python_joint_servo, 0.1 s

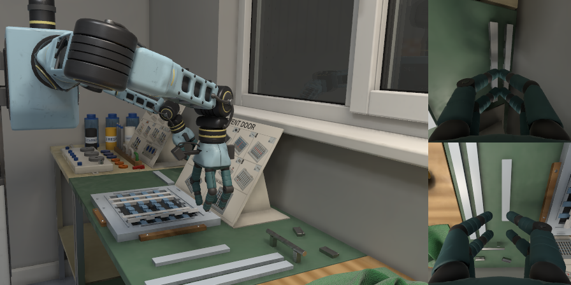R joints 38 95 -53 126 84 -76 -56, 347 -374 135, 0 0 -100, 1 100 0, 21, tips 19 -19 131, 19 19 131, -19 19 131, -19 -19 131. L joints 76 51 -100 82 -116 46 44, 617 306 68, 47 0 -88, 88 0 47, 0, tips 19 5 131, 19 -8 131, -19 -6 131, -19 7 131. Torso joints 688. Base. Camera -47 -1134 421, 46 87 -18, 89 -46 3
right.servo_j([0.661, 1.650, -0.931, 2.196, 1.461, -1.318, -0.980])
right.gripper.move(0.021)
right.move_thumb(0.019, -0.019, 0.131)
right.move_index(0.019, 0.019, 0.131)
right.move_middle(-0.019, 0.019, 0.131)
right.move_ring(-0.019, -0.019, 0.131)
left.servo_j([1.335, 0.897, -1.742, 1.425, -2.029, 0.804, 0.760])
left.gripper.move(0.000)
left.move_thumb(0.019, 0.005, 0.131)
left.move_index(0.019, -0.008, 0.131)
left.move_middle(-0.019, -0.006, 0.131)
left.move_ring(-0.019, 0.007, 0.131)
torso.move(0.688)
base.move(0.000, 0.000, 0.000)

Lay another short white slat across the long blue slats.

right.gripper.move(0.022)
left.servo_j([1.328, 0.883, -1.742, 1.399, -2.022, 0.794, 0.749])
left.move_thumb(0.019, 0.003, 0.130)
left.move_index(0.019, -0.004, 0.129)
left.move_middle(-0.019, -0.001, 0.129)
left.move_ring(-0.019, 0.004, 0.129)
